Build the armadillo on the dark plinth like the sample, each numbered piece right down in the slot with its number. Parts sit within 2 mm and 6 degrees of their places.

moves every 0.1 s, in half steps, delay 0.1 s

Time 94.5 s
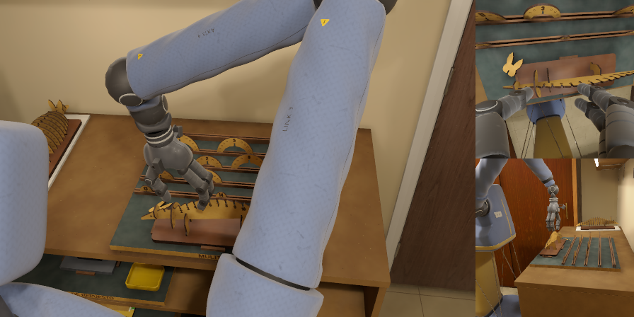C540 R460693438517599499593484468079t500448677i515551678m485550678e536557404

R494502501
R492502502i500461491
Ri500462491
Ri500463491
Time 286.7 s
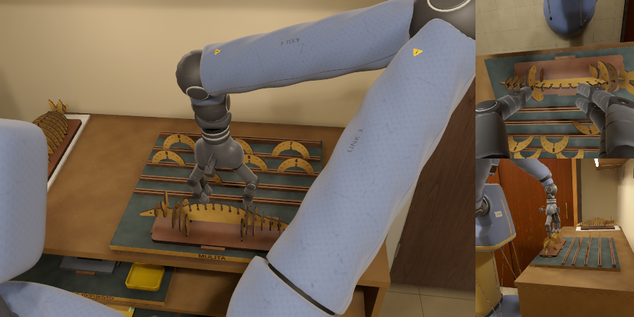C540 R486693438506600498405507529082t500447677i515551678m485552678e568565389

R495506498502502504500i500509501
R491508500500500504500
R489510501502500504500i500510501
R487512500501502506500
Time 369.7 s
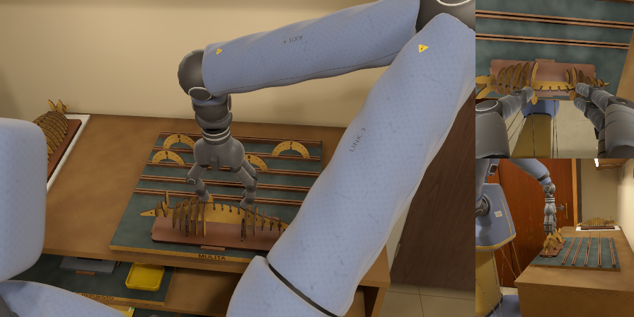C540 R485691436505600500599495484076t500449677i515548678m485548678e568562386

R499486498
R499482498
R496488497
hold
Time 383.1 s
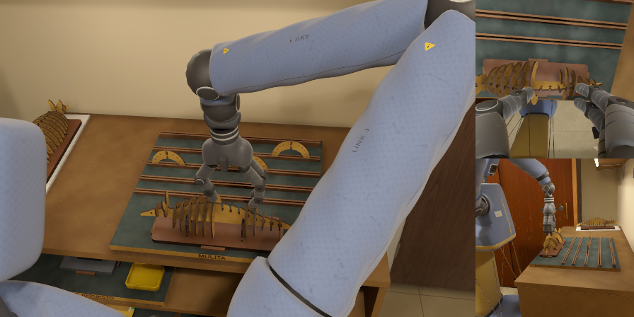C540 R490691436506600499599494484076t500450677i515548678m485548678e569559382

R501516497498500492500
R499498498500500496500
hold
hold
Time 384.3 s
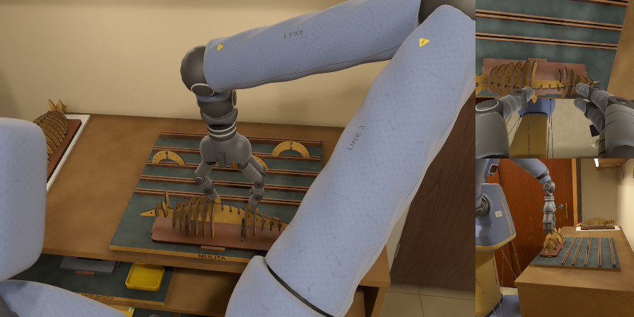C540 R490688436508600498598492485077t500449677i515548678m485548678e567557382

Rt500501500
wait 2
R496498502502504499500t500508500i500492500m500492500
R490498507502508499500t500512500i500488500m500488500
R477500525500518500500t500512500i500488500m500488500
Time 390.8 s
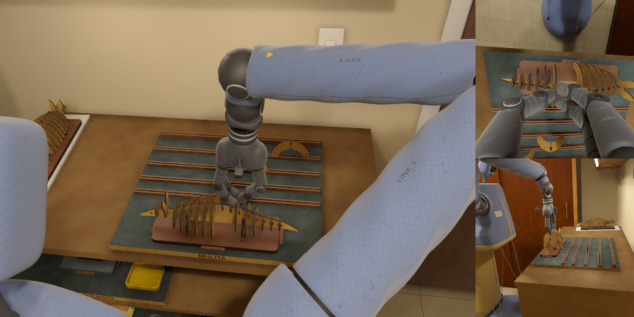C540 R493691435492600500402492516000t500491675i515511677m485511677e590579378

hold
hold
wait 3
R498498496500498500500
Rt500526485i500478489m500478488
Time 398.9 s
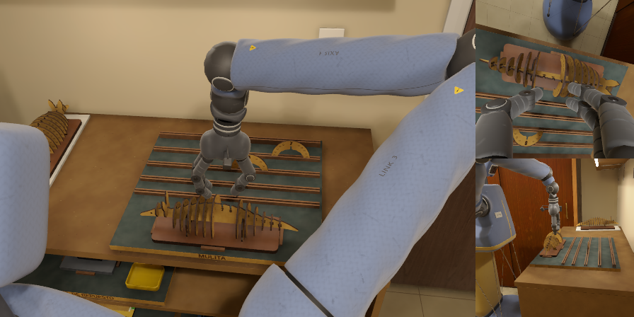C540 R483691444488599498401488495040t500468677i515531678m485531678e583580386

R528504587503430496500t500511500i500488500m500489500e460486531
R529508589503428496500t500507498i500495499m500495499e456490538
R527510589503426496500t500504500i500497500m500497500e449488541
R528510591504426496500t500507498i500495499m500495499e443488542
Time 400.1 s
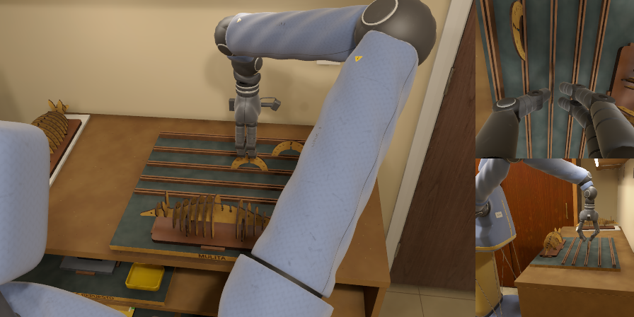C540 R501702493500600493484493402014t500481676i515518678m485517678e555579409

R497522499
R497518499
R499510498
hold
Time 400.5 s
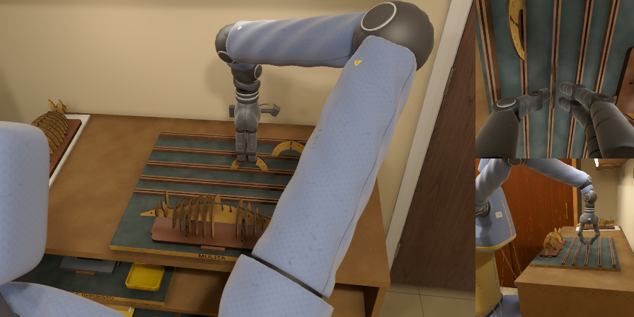C540 R501707493501600493484493401014t500481676i515518678m485517678e556582410

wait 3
R497498499
hold
hold
Rt500501500i500499500m500499500
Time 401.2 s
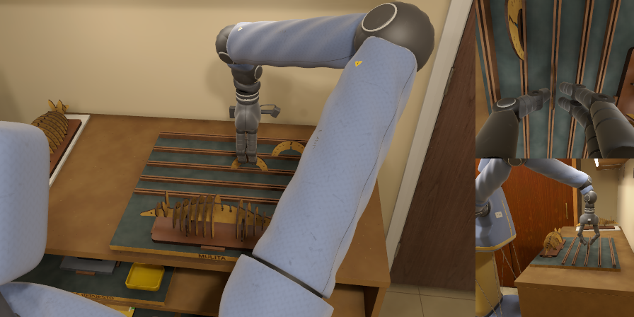C540 R501707493501600493484494401014t500481676i515518678m485517678e556582410

Rt500505500i500495500m500495500
R497498499i500495500
Rt500505500i500495500m500495500
Rt500505500i500495500m500495500
Rt500505500i500495500m500495500
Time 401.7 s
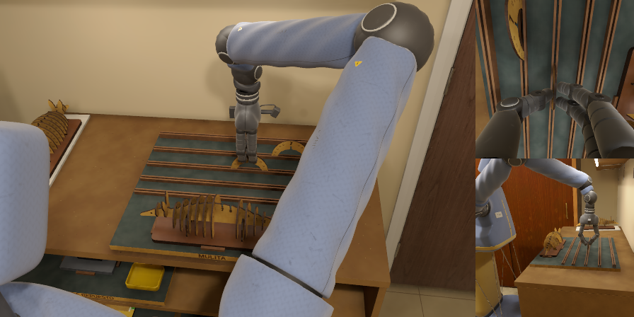C540 R501707493501600493484494401003t500487676i515512678m485512678e556582411

Rt500501500i500499500m500499500
Rt500511494i500491495m500491495
Rt500522488i500483491m500482491
Rt500528483i500478488m500477488
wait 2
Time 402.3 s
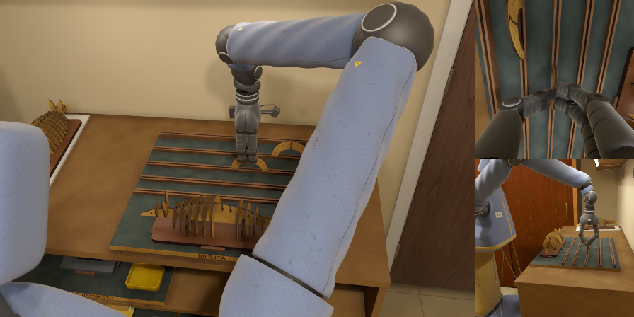C540 R501707493501600493484494401000t500489676i515510677m485510678e556582411

hold
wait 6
R497490499
R496478497
R496464497
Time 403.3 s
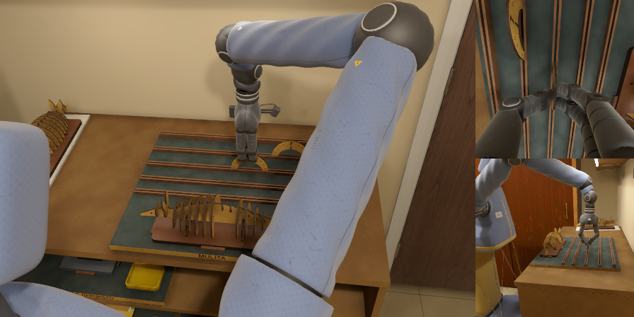C540 R501706493501600493484494401000t500490675i515510677m485510678e556582410

R497454495500502500500
R495448485500512500500
R491442469500524500500e511476477
R487438446500540500500
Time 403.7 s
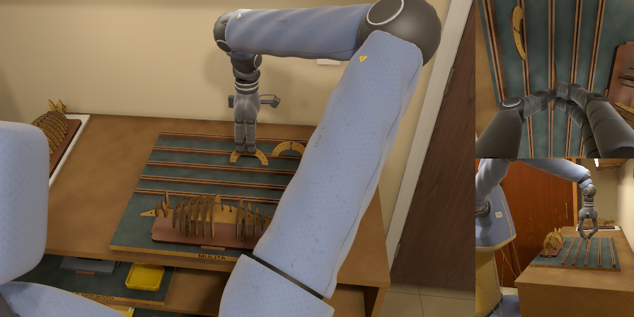C540 R500697491500600494478494403000t500490675i515510677m485510678e557578408

R482436424500556500500
R481440409498568501500
R479444401498574501500e555496450
R477454400498578501500e554498451
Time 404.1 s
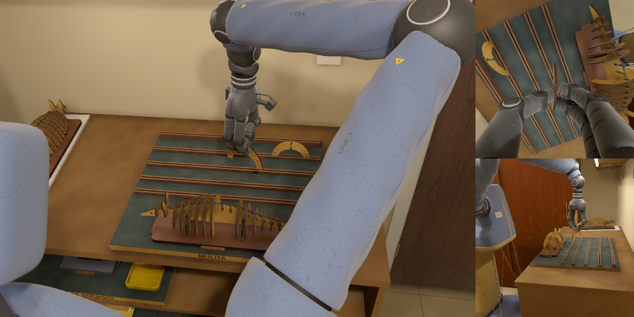C540 R497684475497600495439494421000t500490675i515510677m485510678e566574397

R475462401496578502500e551506454
R476476403496574502500e549514460
R478490406496572502500e546516463
R478502408498570501500e538508465
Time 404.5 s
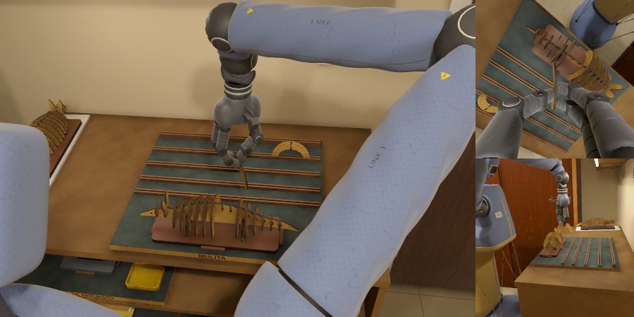C540 R492677454495600498406494466000t500490675i515510677m485510678e577574386

R480520416498564501500e527496464
R482534428496554502500e521504476
R487542451496538502500e521520494
R493542472498520501500
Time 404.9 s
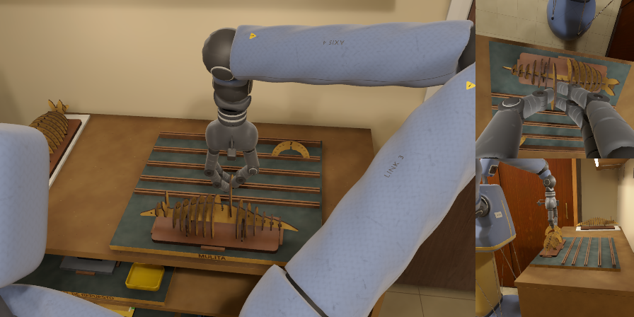C540 R488683438494600500401494510000t500490675i515510677m485510678e583573379

R496532488498508501500
R496518496
R496506497
hold
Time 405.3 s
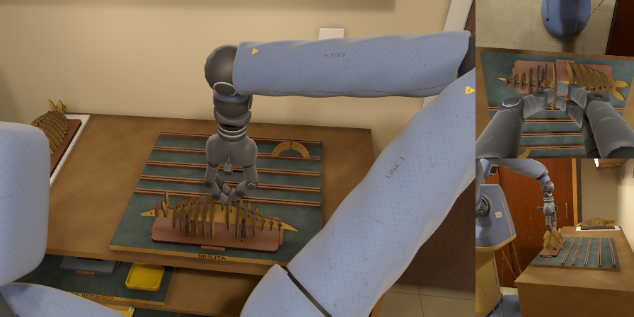C540 R488689436493600499401494516000t500490675i515510677m485510678e585577381

hold
hold
hold
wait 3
R496498497501500502500
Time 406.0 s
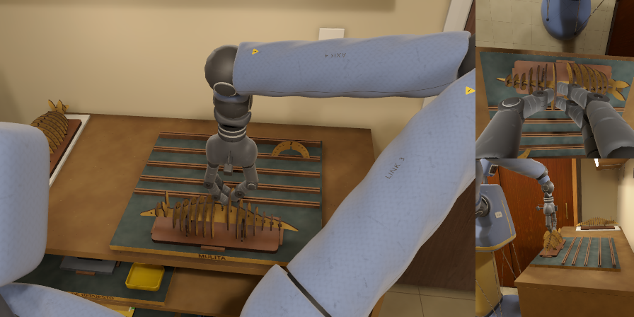C540 R488689436493600499401494516000t500490675i515510677m485510678e585577381

hold
R499500498501500502500
R497502499t500526485i500479490m500477488
R497504499
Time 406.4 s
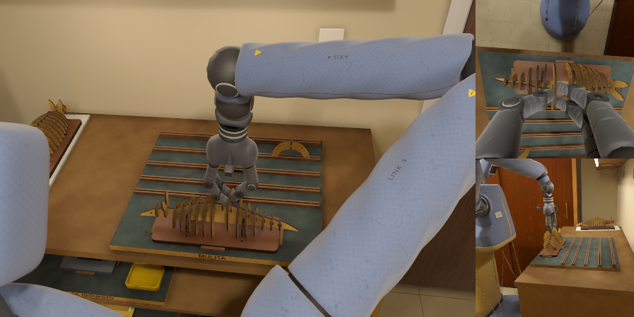C540 R488689436492600500402492516000t500490675i515510677m485510678e586578381

R497508499
R496510497
R496510497
R499508498
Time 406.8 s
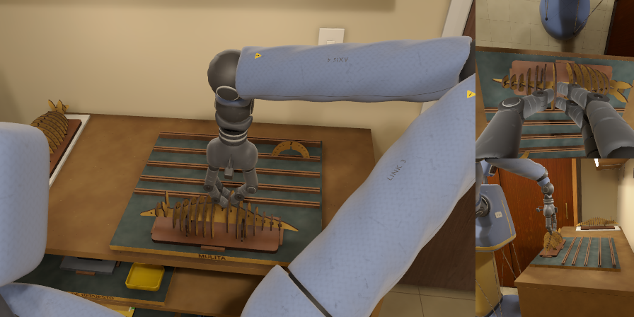C540 R488692436492600500402492515000t500490675i515510677m485510677e586579381

R499508498
R497506499
R497506499
hold
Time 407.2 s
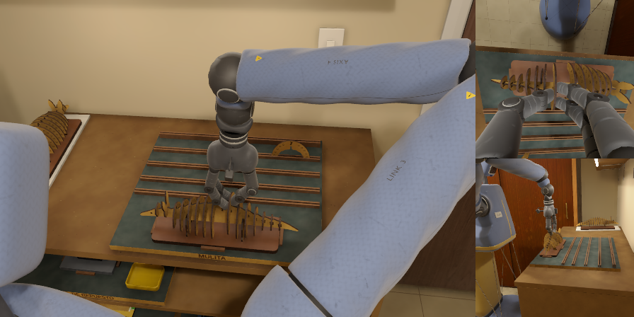C540 R488693436492600500402492515000t500490675i515510677m485509677e586580382

hold
hold
R496500497t500519490i500485493m500483492
R496496497t500506497i500495498m500495498
R496490497t500499500i500501500m500501500
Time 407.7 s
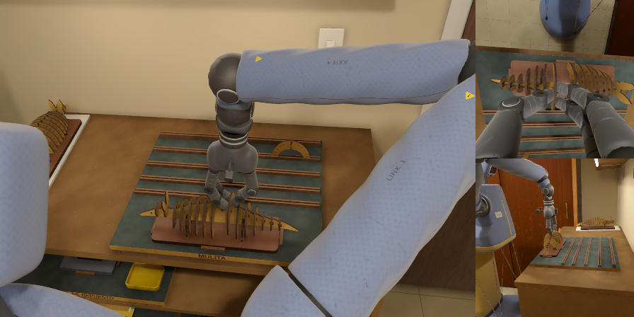C540 R488693436492600500402492515000t500489675i515510677m485510677e586581382

R498482496t500498500i500502500m500502500e504492489
R499472498t500497500i500503500m500503500e504488485
R497468499e504486485
R496472497
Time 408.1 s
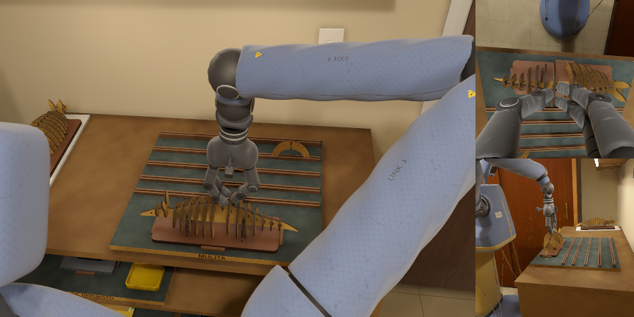C540 R488690436492600500402492516004t500486676i515513678m485513678e586579381

R496478497t500499500i500502500m500502500
Rt500498500i500502500m500502500
Rm500502500
Rt500498500
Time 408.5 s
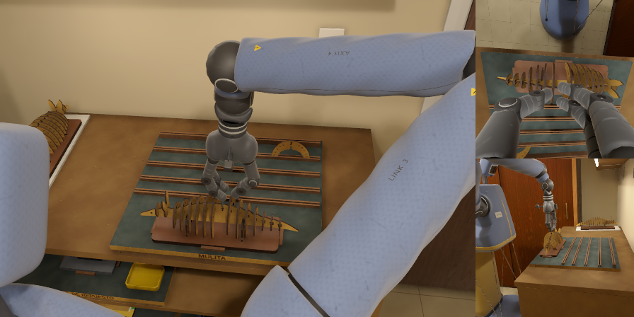C540 R488686436492600500402492516008t500484676i515515678m485515678e586576379

Rt500499501
Rt500495501i500505501m500505501
R488496499502500499500t500487500i500514500m500514500
R480496501t500479500i500521500m500521500
R466498504501500497500t500475500i500526500m500525500
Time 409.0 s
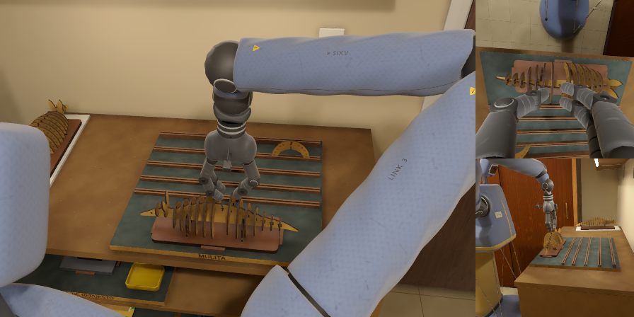C540 R487686436492600500401492515027t500475676i515524678m485524678e585576380

R453498505498500496500t500479500i500521500m500521500
R452498506498500496500
R458498505500502496500i500506500
R474498502
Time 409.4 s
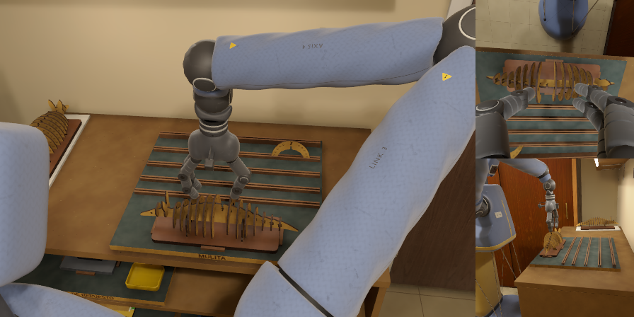C540 R478686437495600499401495516073t500451676i515547678m485547678e577574387

R488496499e495496503
hold
hold
hold
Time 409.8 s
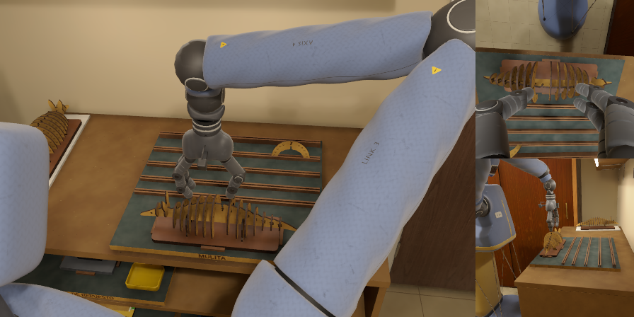C540 R476686437495600500401496516075t500450676i515548678m485548678e574572389

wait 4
R497500499
R499504498500498500500
R498506496
R496508497501500502500
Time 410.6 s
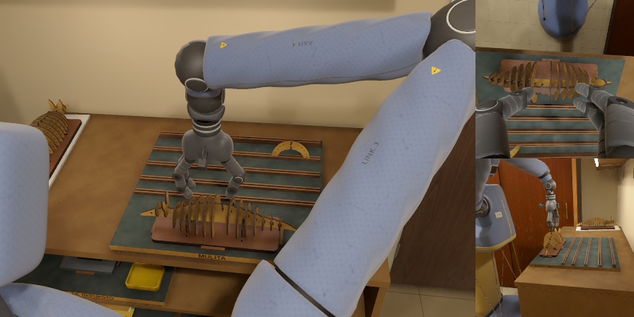C540 R476687438495600500401495516075t500450676i515548678m485548678e574573389

R495508498
R495510498
R497514499
R497516499
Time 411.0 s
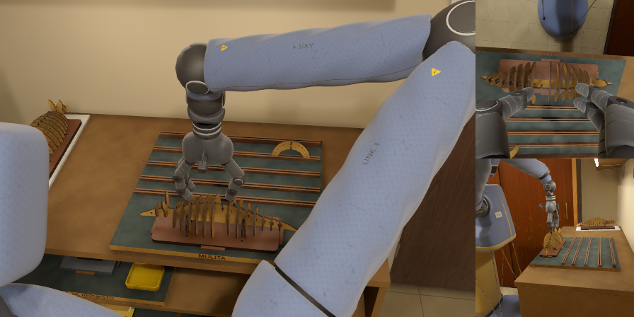C540 R476688437495600500401495516075t500450676i515548678m485548678e574574390

R498514496499500503500t500499501
R498514496
R496514497
R496512497
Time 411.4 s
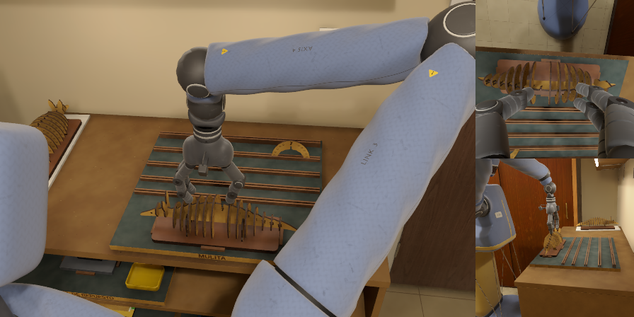C540 R476691437495600499401495516076t500450676i515548678m485548678e574575391

R496510497500500504500
R496510497501500506500
R496514497
R496516497501500506500
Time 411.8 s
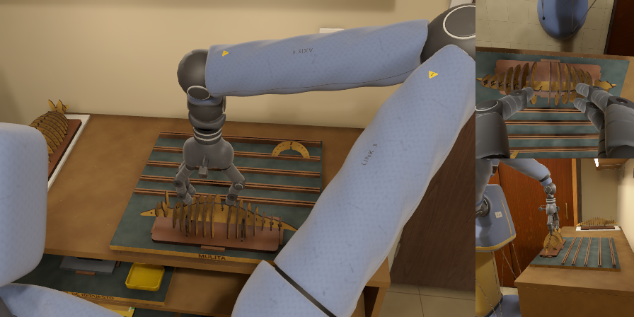C540 R476692437495600500401495516076t500450676i515548678m485548678e575576391

R497498499500500500500
hold
Rt500499501
hold
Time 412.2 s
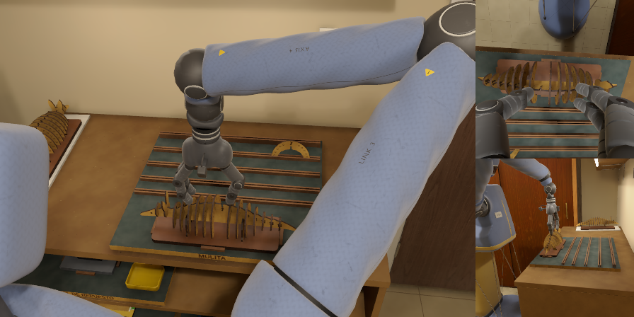C540 R476692438496600500401496516076t500450677i515548678m485548678e574576392

hold
hold
R497490499
R497482499t500499500
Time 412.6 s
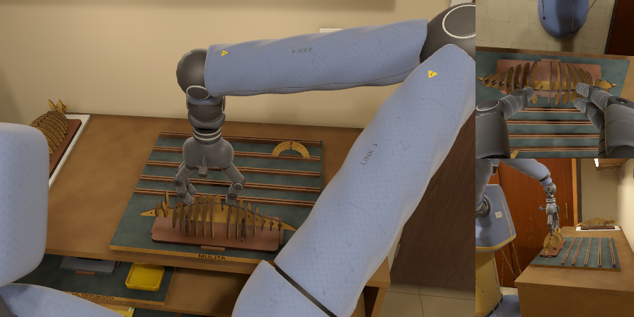C540 R476691437495600500401496516075t500450677i515548678m485548678e574576391

hold
R498492496
Rt500500499
hold
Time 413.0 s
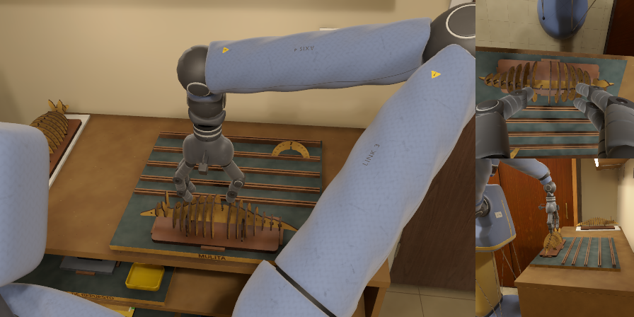C540 R476689437495600500401495516076t500450677i515548678m485548678e575575390

R497498499t500504500i500496500m500496500
R499498503500498500500t500512500i500488500m500488500
R504498507500494500500t500512500i500488500m500488500
R517500521500484500500t500512500i500488500m500488500
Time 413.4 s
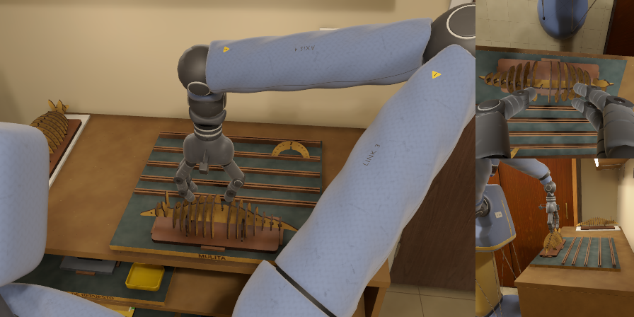C540 R476689438495600500401495515062t500457677i515541678m485541678e575575390

R530500538500474500500t500512500i500488500m500488500e511506495
R548502561500460500500t500512500i500488500m500488500e509504496
R562500579502448499500t500512500i500487500m500488500e503498496
R572502589502440499500t500505500i500496500m500496500e492490497
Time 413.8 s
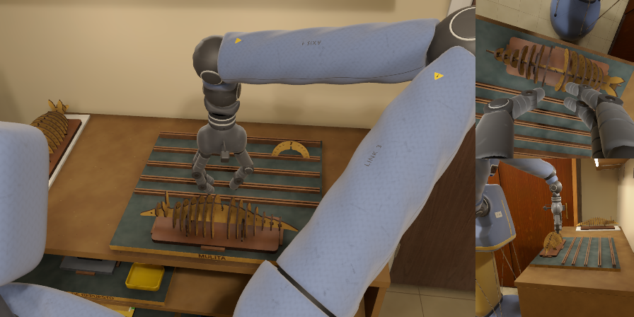C540 R485690449494600498401494491033t500472677i515527678m485527678e577576390

R573502593502438499500t500508497i500493498m500493498e485490505
R574504595502438499500t500505500i500495500m500495500e480496514
R578506597502436499500e475496521
R578508597504434498500t500500501i500501500m500500501e468498530
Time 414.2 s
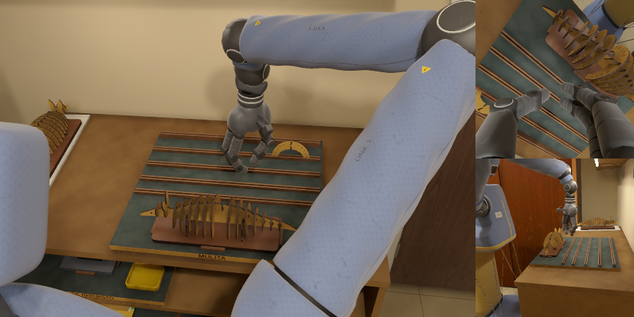C540 R502691469495600495415493447017t500480676i515519678m485520678e574574390

R576508598504434498500t500511496i500491497m500491497e462498535
R575512597504436498500t500504499i500496499m500496499e454500541
R577516596504436498500t500509497i500492498m500492498
R571518588504440498500t500495503i500503502m500503502e458522550
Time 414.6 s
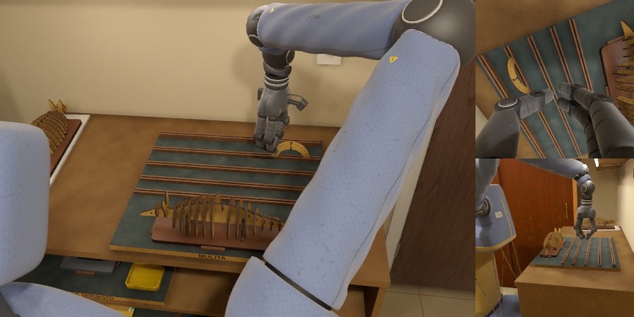C540 R519694490497600493450492414005t500486674i515514677m485514677e566573397

R557520574503450496500t500494502e476544550
R539522552503464496500e488548542
R524526530502478499500e497544530
R510528515502490499500i500501500m500501500e509548522
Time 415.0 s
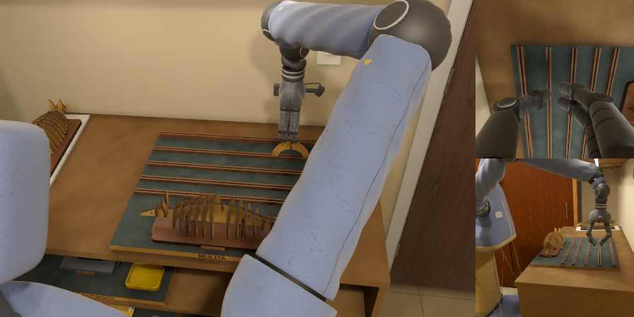C540 R531699505499600493481493402013t500481676i515516678m485517678e560579406

R502528504e513544516
R497524499
R495518498
R495510498
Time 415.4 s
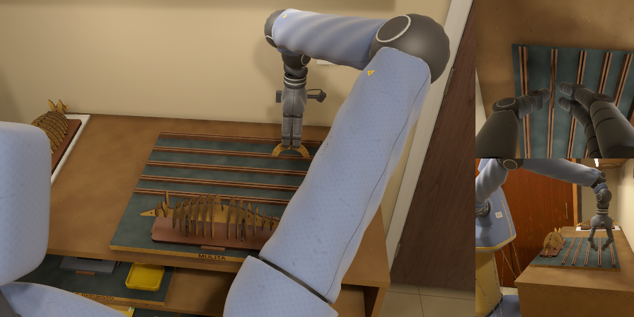C540 R532705506500600493484493402014t500481676i515517678m485517678e562586409

R497502499
hold
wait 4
Rt500504500i500495500m500495500
R499494498
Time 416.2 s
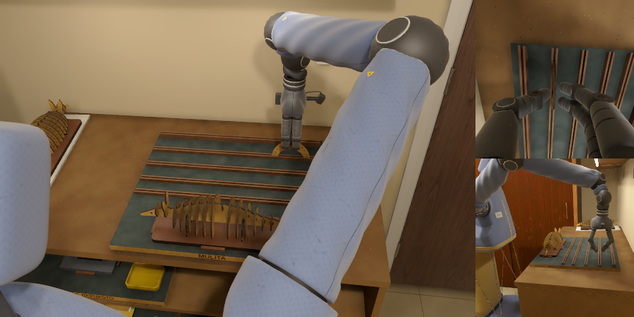C540 R532707506500600493484493402014t500481676i515517678m485517678e562587409

Rt500504500i500495500m500494500
Rt500504500i500494500m500494500
Rt500504500i500495500m500494500
Rt500504501i500495500
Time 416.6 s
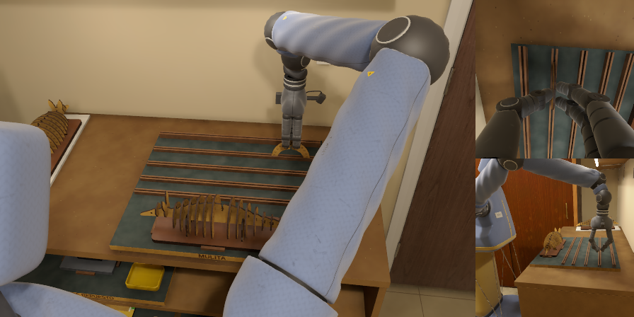C540 R532706506500600493484493402002t500486677i515511678m485511679e562587409

Rt500510495i500492496m500492496
Rt500520489i500484492m500484492
Rt500528482i500478487m500477487
Rt500527484i500479489
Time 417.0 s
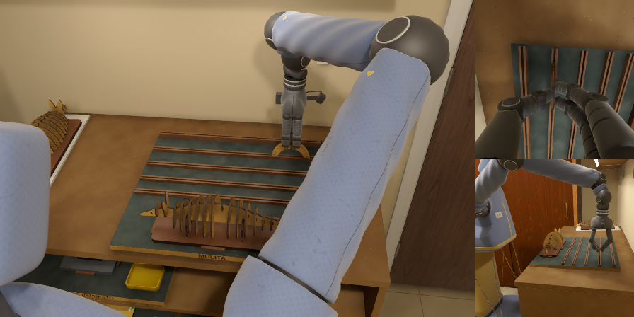C540 R532706506500600493484493402000t500488676i515508678m485509678e562587409

R496492497t500528484i500478489m500477488
R496486497
R497480499
R496472497
